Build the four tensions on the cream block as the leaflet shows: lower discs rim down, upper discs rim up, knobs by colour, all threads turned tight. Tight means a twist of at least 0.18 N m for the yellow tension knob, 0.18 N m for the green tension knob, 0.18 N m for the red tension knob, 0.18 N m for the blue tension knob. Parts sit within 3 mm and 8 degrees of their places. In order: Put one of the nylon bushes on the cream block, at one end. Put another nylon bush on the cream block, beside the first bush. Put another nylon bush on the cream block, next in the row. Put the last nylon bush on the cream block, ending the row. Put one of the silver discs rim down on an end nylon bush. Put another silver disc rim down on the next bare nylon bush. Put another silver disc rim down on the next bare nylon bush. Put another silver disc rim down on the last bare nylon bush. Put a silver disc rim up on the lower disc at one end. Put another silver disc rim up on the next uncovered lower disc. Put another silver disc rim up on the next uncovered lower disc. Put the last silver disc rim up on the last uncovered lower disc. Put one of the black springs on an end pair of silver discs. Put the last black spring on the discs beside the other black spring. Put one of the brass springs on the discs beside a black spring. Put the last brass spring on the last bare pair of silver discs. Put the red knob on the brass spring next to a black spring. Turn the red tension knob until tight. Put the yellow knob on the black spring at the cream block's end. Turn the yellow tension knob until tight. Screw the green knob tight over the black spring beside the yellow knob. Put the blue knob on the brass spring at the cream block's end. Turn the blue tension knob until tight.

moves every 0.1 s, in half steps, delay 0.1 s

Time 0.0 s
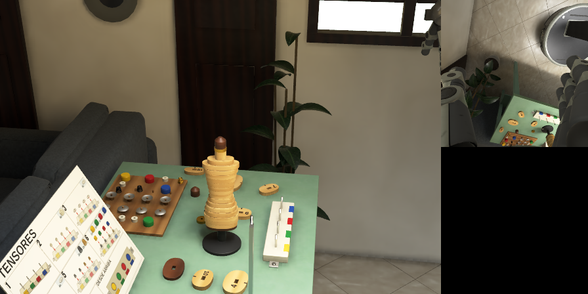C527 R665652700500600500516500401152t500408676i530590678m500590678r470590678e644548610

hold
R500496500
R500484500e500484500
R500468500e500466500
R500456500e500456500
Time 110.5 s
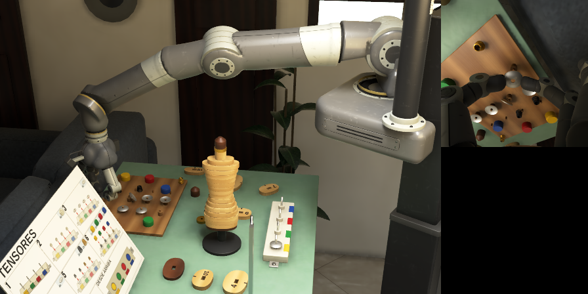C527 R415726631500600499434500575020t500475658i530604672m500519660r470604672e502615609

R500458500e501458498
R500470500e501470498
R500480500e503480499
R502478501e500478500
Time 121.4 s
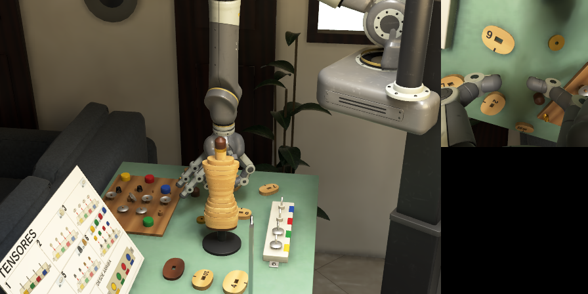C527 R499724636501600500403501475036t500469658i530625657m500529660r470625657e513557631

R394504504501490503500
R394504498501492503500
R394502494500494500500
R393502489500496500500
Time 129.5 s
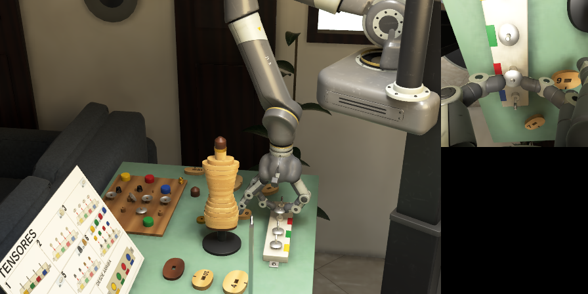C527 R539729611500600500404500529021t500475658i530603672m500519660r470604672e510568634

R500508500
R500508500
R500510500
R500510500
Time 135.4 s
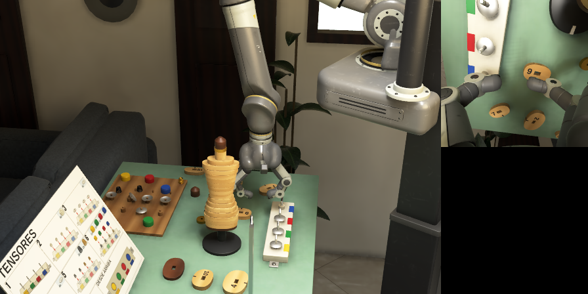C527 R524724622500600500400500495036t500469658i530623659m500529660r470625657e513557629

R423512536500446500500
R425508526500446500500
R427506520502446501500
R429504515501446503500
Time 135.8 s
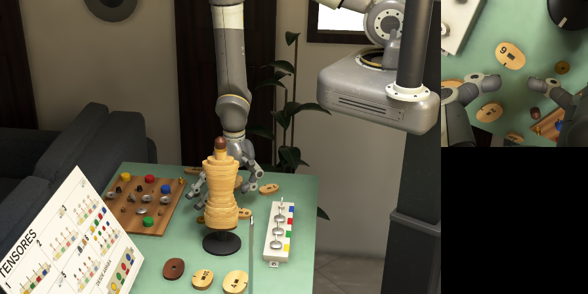C527 R507727630501600499411500454036t500469658i530623659m500529660r470625657e512559629

R431502509499446502500
R432500505500446500500
R435498502500446500500
R437498498499446502500
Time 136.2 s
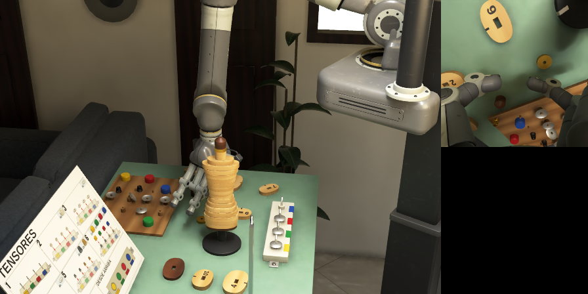C527 R491728632501600500438500421036t500469658i530623659m500529660r470625657e511562629

R437498497499446502500
R438498495500446500500
R438498495500446500500
R441498494499446502500
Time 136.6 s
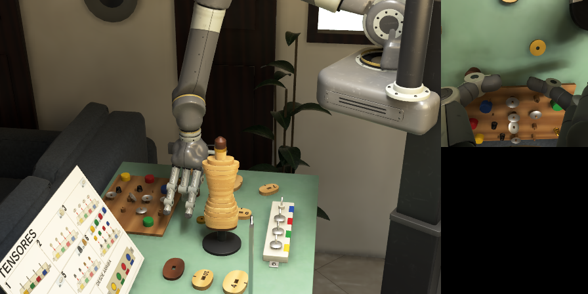C527 R477727631501600500477500403036t500469658i530623659m500529660r470625657e511565633

R443498492499446502500e496520505
R443496492499446502500e496522505
R445498489499446502500e498526512
R446498491502446501500
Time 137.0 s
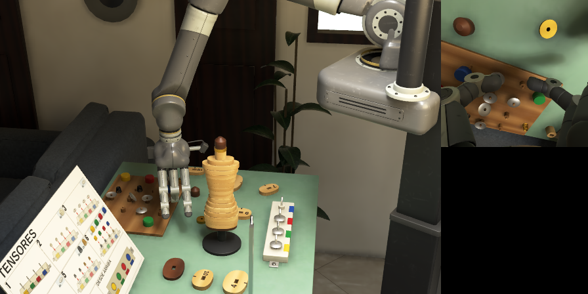C527 R464727630500600499519499402036t500469658i530623659m500529660r470625657e510570635

R446498491500446500500
R446500489499446502500
R450504491499448502500
R452506491500452500500
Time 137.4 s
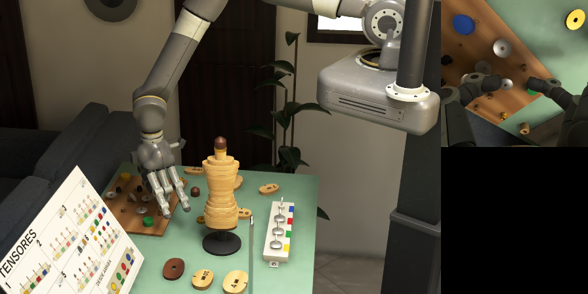C527 R452726628500600500558500419036t500469658i530623659m500529660r470625657e509578637

R460508492500462500500
R474514495499474502500
R486514497501486503500
R494506500
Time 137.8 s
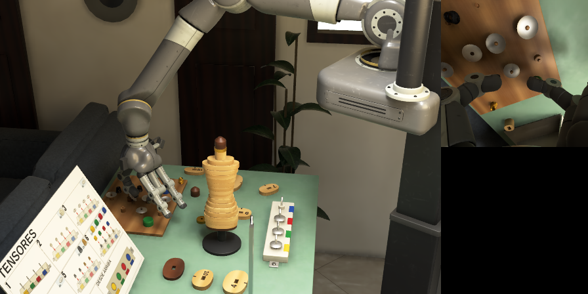C527 R443729626501600500580499440036t500469658i530623659m500529660r470625657e508586637

hold
hold
hold
R500516500
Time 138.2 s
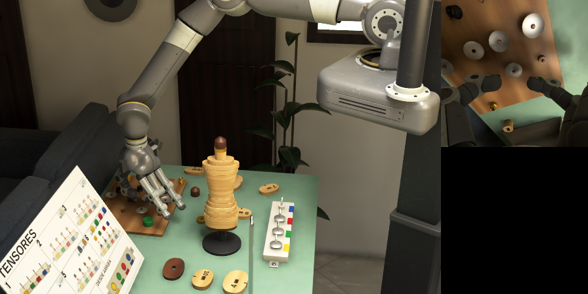C527 R443729626500600500581500441036t500469658i530623659m500529660r470625657e508587636

R501530498
R501536498498498499500
R500532500
R501520503499500502500
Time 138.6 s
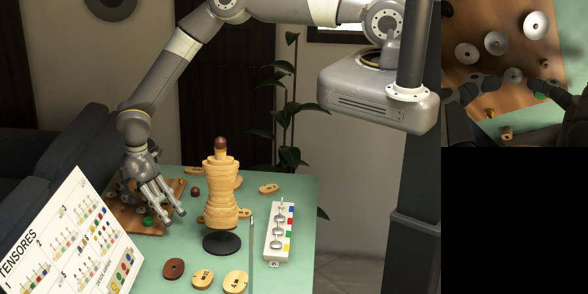C527 R443736626501600499581499442036t500469658i530623659m500529660r470625657e507592636

R500506500
hold
hold
Rt500504500i500502498m500496500
Rt500505500
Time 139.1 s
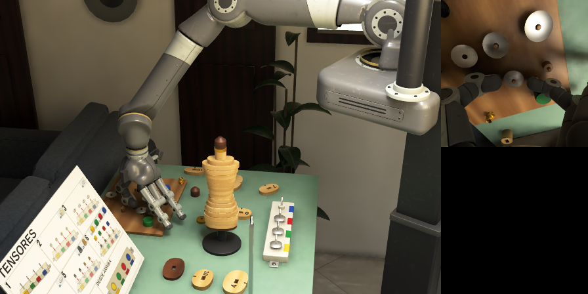C527 R442737626500600499581500442036t500469658i530623659m500529660r470625657e507594636

Rt500505500m500496500
Rt500504500m500496500
Rm500496500
Rt500502500m500496500
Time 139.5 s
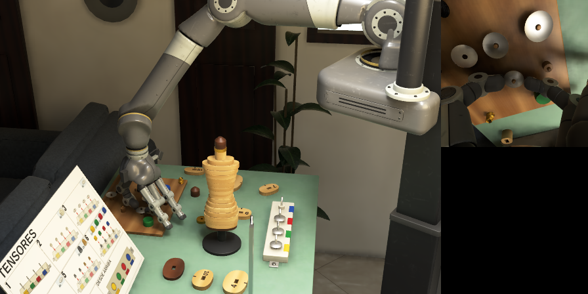C527 R443737626500600499581500442027t500474658i530622659m500524660r470625657e507594636

Rt500503500m500496501
Rt500503500m500496501
Rt500499500m500500501
Rt500500499i500501499m500497498r500499501
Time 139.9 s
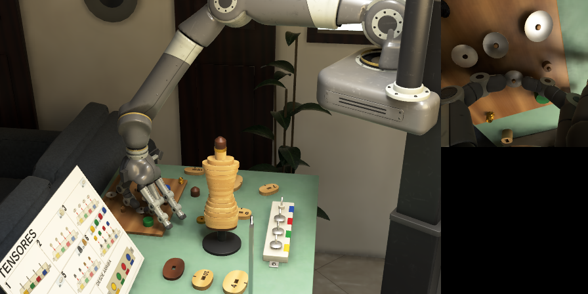C527 R442737626500600499581500442021t500476658i530622659m500521661r470625657e507594636

Rt500501498i500498502m500495497r500496504
Ri500495504m500496497r500493506
Rt500504499i500494505m500495498r500492507
Ri500495504r500493505
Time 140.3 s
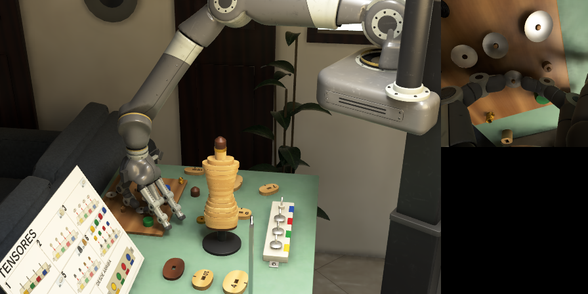C527 R443737626500600499581500442021t500475657i530618663m500520659r470620661e507594636

Ri500497502r500495504
Rt500503499
R500492500
R502482501i500497502r500501499
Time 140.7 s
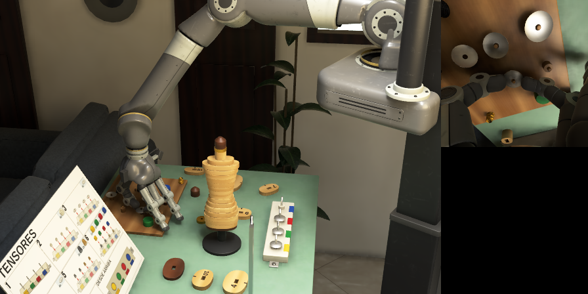C527 R443737626500600499581500442021t500476658i530613667m500520660r470613667e507594636

R502472501i500496503
R508466503
R528460512500498500500
R552462521500494500500i500500499r500503498
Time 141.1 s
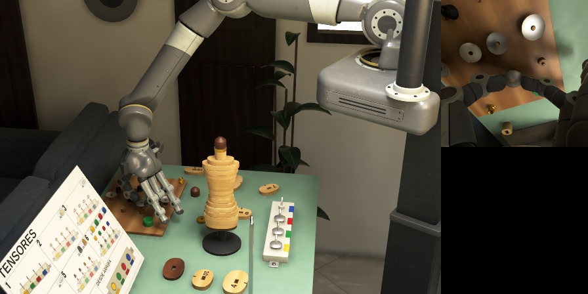C527 R444730626499600499581500442021t500476658i530610669m500520660r470610669e508588637

R576472530500492500500
R592482533501492498500i500500499
R599490527499492497500i500495503
R601494521
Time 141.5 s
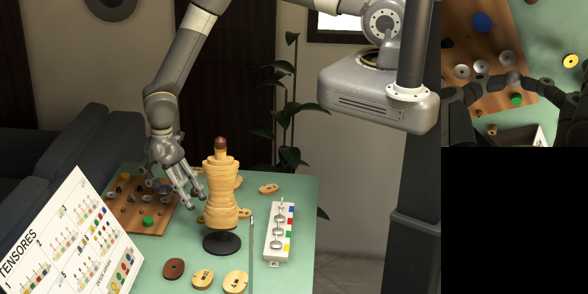C527 R461725633499600500585501447021t500476658i530609668m500520660r470612667e513574643

R602494513500502500500
R602494505500506500500
R603494492501510498500
R605496487501514498500
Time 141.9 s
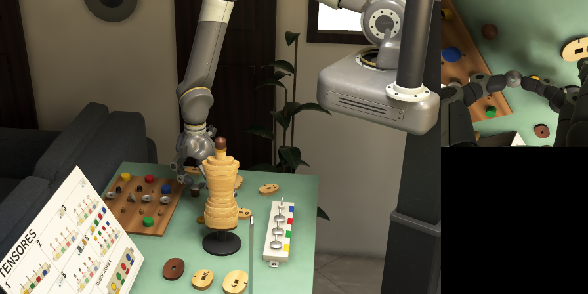C527 R484724635499600500583501445020t500476658i530604672m500520660r470613667e517562644

R603496480499516497500
R602496477499516497500
R603496480501516498500
R603496480501516498500e478500409
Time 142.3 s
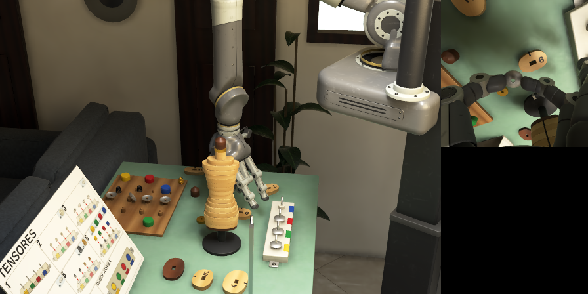C527 R507723630499600499576500435020t500476658i530604672m500520660r470613667e513555628

R602496482501514498500e484510433
R602498488501512498500
R596502492501512498500
R586508493501510498500
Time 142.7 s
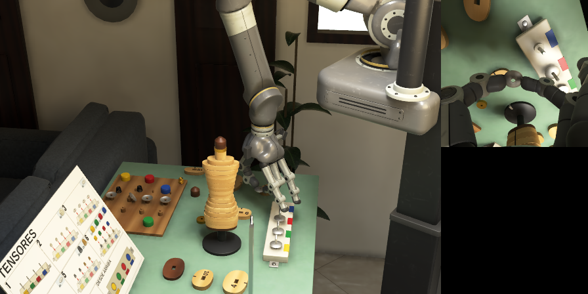C527 R530722627500600499568500427020t500476658i530604672m500519660r470613667e509557611

R562514493500506500500
R537518496500504500500
R517512500
R504504499
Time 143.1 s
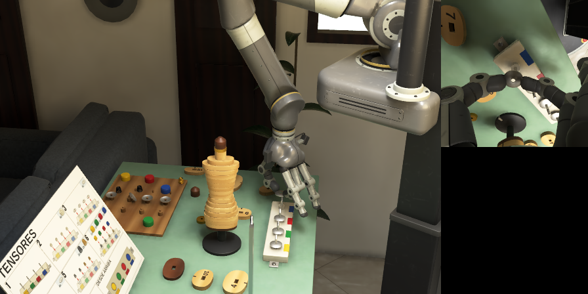C527 R542725626500600500565500424020t500476658i530604672m500519660r470613667e506565607

hold
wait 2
R501500498
R503502497
R503506497
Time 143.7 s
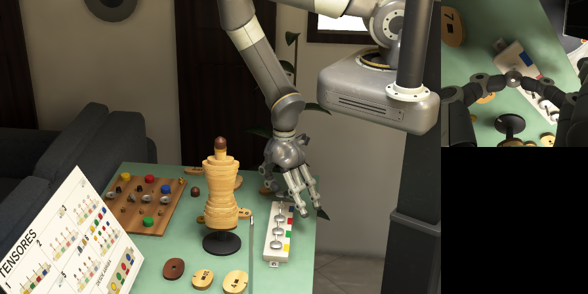C527 R542725626500600500565500424020t500476658i530604672m500519660r470613667e505566607

R501510498
R500510500
R500510500
R500510500
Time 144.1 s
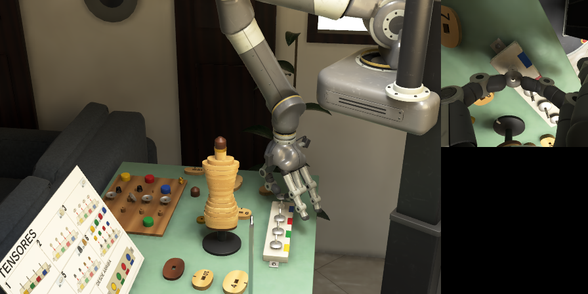C527 R542727625500600500565500424020t500476658i530604672m500519660r470613667e505568606

R500510500
R500510500
R500510500
R500510500
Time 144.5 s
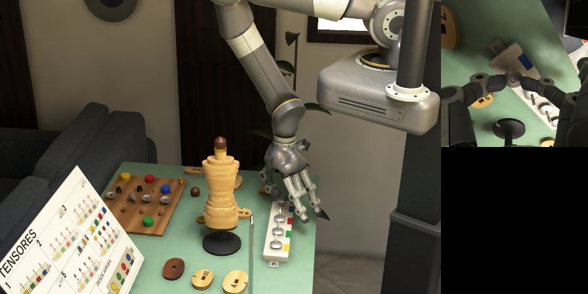C527 R542729625500600500565500424020t500476658i530604672m500519660r470613667e504571606

R500510500
R500510500
R500510500
R500510500
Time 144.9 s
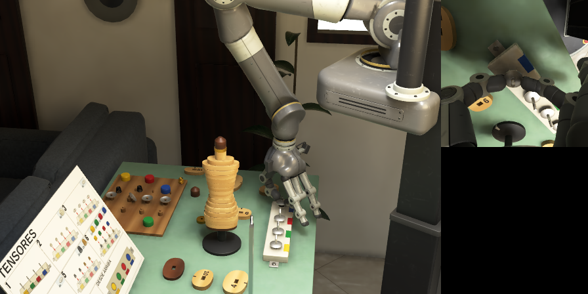C527 R542732625500600500565500424020t500476658i530604672m500519660r470613667e503574606

R500510500
R500508500
R500508500
R500506500
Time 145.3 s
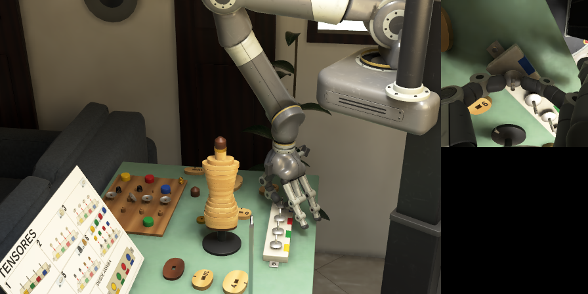C527 R542734625500600500565500424020t500476658i530604672m500519660r470613667e503576606

hold
hold
Rt500502499m500497499
Rt500501500m500499500
Rt500499500m500501500
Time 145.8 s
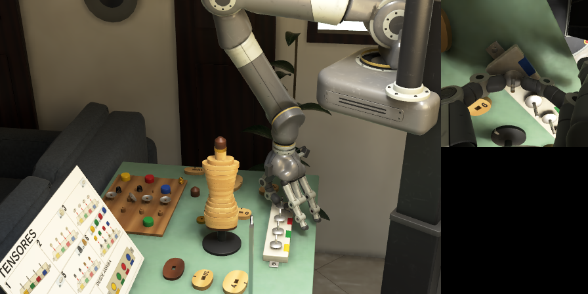C527 R542735625500600500565500424020t500476658i530604672m500519660r470613667e503577606

Rt500497500m500502500
Rt500496500m500504500
Rt500495500m500505500
Rt500495500i500510494m500507500r500506496
Ri500515490m500506500r500507495
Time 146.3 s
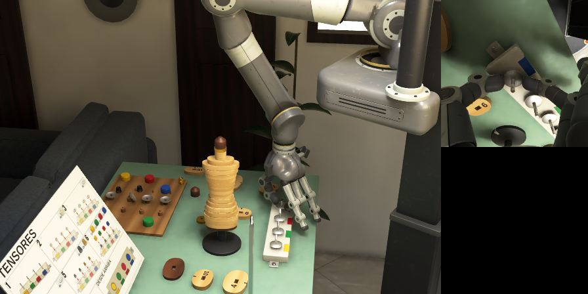C527 R542735625500600500565500424027t500472658i530604672m500522660r470613667e503577606

Rt500498500i500515489r500510492
Ri500512491r500506495
Ri500508494r500506495
Ri500505496
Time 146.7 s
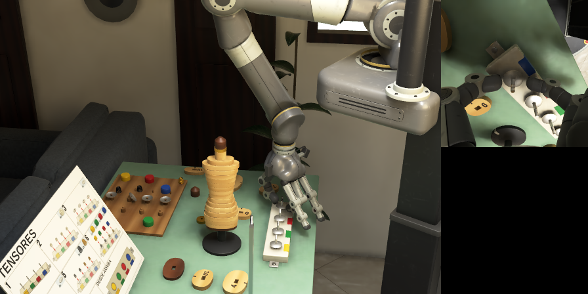C527 R542735625500600500565500424035t500469658i530619662m500528660r470621660e503577606

Ri500502498
hold
Ri500502498r500501499
Ri500503497
R500496500r500501499
R502484501r500502498
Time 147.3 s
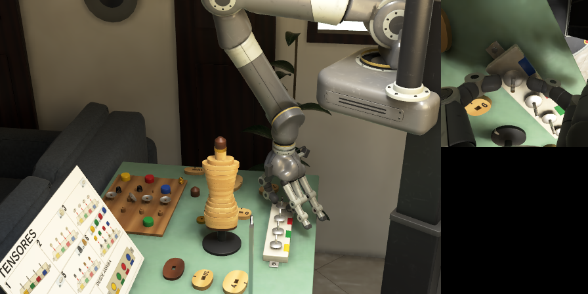C527 R542735625500600500565500424036t500469658i530622659m500528660r470623658e503577606

R499468502i500504496
R492450505500502500500
R481440510500508500500
R456446522500516500500
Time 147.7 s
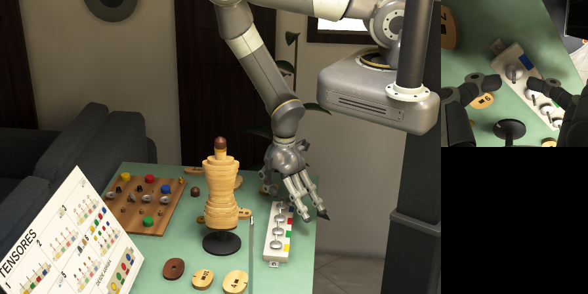C527 R541728626500600500564500423036t500469658i530622659m500528660r470623659e505569607

R430456534500524500500
R414466544498530499500
R411472547498532499500
R408476543500532500500
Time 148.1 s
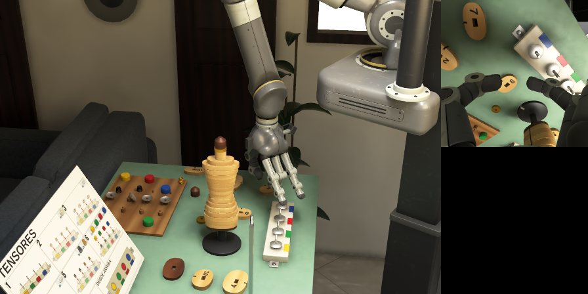C527 R528717632500600500550500413036t500469658i530622659m500528660r470623659e513551620

R405478540500534500500
R402480535500536500500
R404482531500536500500
R406482524500536500500e512508532
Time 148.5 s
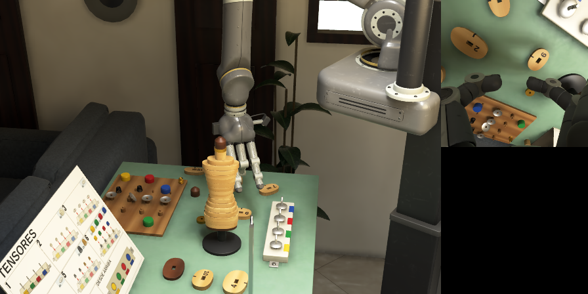C527 R507712642500600500526500403036t500469658i530622659m500528660r470623659e523546639

R407484517500536500500e499512515
R407486511499534502500e492516504
R407486509499534502500e487518495
R411486506500536500500
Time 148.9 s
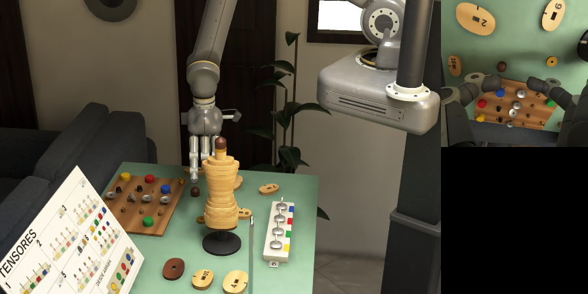C527 R486709646500600500498500400036t500469658i530622659m500528660r470623659e523548644

R409486504500536500500
R408488501500534500500
R411488500500534500500
R411488498501536503500
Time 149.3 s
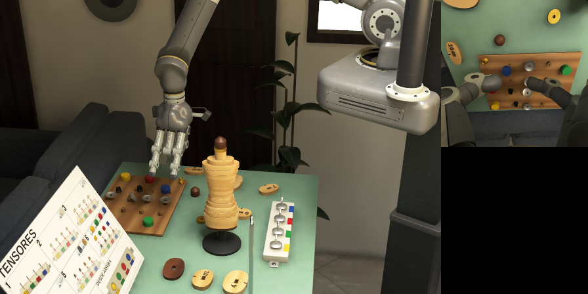C527 R465706647501600500471500404036t500469658i530622659m500528660r470623659e519554641

R411488498501536503500
R411490498500536500500
R411490498500534500500
R412490496501534503500
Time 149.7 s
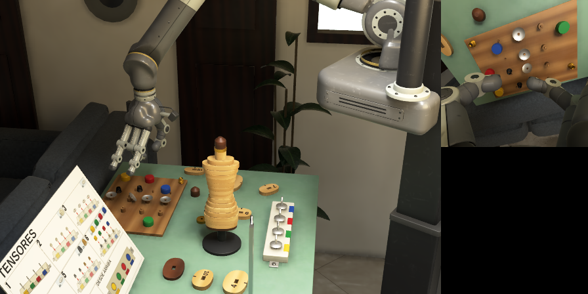C527 R445703646501600500445500416036t500469658i530622659m500528660r470623659e513563635

R412492496501534503500
R417496495499532502500
R427502497500530500500
R445508499502522501500
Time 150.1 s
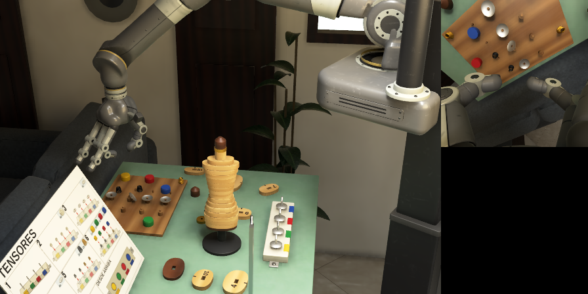C527 R426701645501600499425500434036t500469658i530622659m500528660r470623659e507578629

R465512498501514503500
R483508500
hold
hold
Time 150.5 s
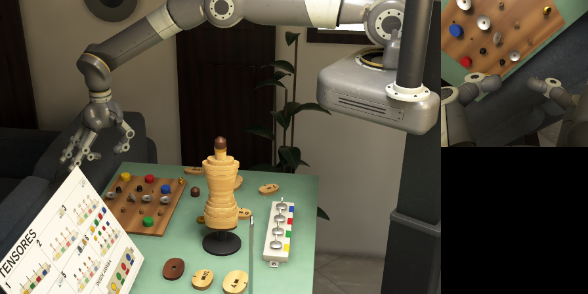C527 R418704645501600500418500443036t500469658i530622659m500528660r470623659e504591626

hold
R500500500
hold
R500504500
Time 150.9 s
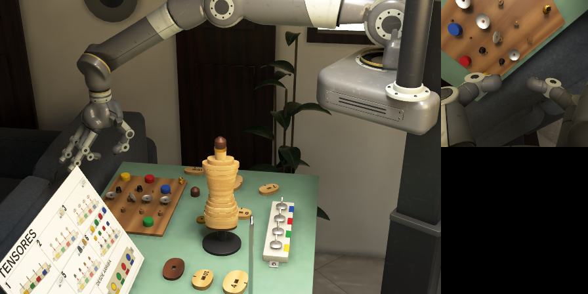C527 R418704645500600500418500443036t500469658i530622659m500528660r470623659e504591626

R500514500e501514498
R500530500e498526499
R500544500e501542498
R500546500e500546500
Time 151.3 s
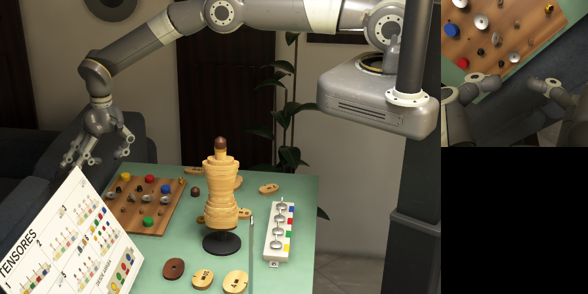C527 R418708645500600500418500443036t500469658i530622659m500528660r470623659e504594626

R501544498e500544500
R500540500e500540500
R500540500e502540501
R500542500e500542500
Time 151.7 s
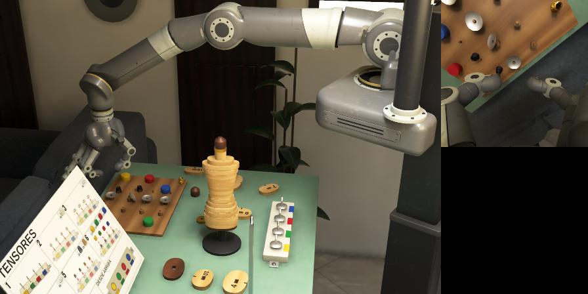C527 R418719645500600500418500443036t500469658i530622659m500528660r470623659e504604626

R499540502e499538502
R500536500e502536501
R500526500e503526499
R500512500
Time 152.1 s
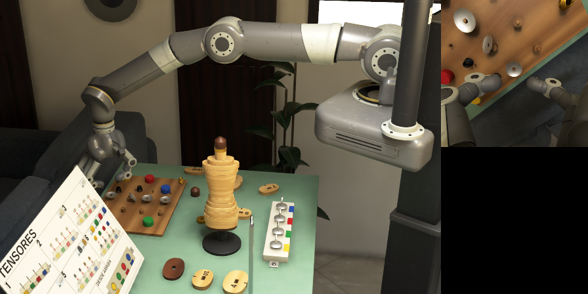C527 R418727645500600500418500443036t500469658i530622659m500528660r470623659e504613626

hold
hold
hold
hold
